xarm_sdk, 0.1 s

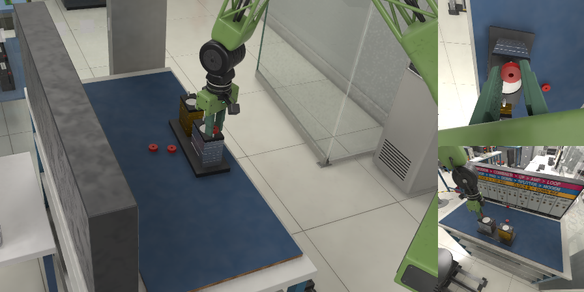R 753 31 144, 1 0 -100, 19 98 0, 26. Base. Camera 181 993 973, 39 -68 -62, -83 -56 9
arm.set_servo_cartesian([753.1, 30.7, 143.8, 179.8, 0.4, 168.9])
arm.set_gripper_position(211)
base.move(0.0, 0.0, 0.0)

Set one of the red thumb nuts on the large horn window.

arm.set_servo_cartesian([751.5, 31.0, 138.2, 179.9, 0.3, 171.7])
arm.set_gripper_position(1)
